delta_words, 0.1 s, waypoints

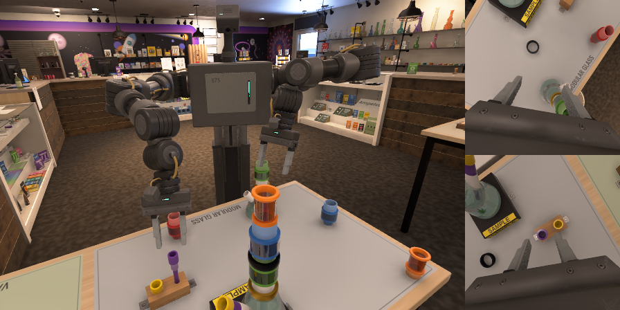R -161 412 466, 6 93 -35, -99 0 -17, 48. L 116 325 688, -21 95 -24, -75 0 66, 80. Base. Camera 561, -1 38 93, 100 3 0

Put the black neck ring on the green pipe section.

R right 1 up 1 ccw 1 L left 17 down 67 near 52 ccw 10
